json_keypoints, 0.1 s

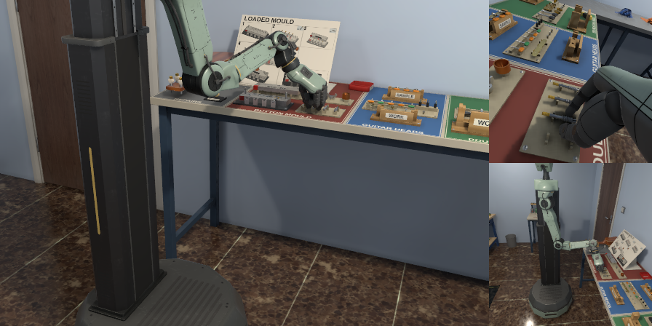R 359 500 25, 1 34 -94, 98 -18 -5, 6, tips 19 38 148, 21 74 150, 8 53 89, -13 48 79. Base. Camera 758 -1225 555, -33 86 -40, 93 36 2
{"arm": {"points": [357.9, 458.9, 138.1, 346.7, 502.3, 26.1, 372.1, 497.7, 24.7], "thumb": [19.1, 38.4, 148.4], "index": [21.2, 74.1, 150.2], "middle": [8.1, 52.6, 89.2], "ring": [-13.4, 48.5, 79.3]}, "base": [0.0, 0.0, 0.000]}

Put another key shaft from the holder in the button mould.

{"arm": {"points": [357.7, 458.5, 138.1, 346.8, 501.9, 26.1, 371.4, 497.4, 24.7], "thumb": [19.2, 39.7, 148.4], "index": [21.2, 72.0, 150.2], "middle": [8.1, 52.3, 88.9], "ring": [-13.5, 48.8, 78.8]}}
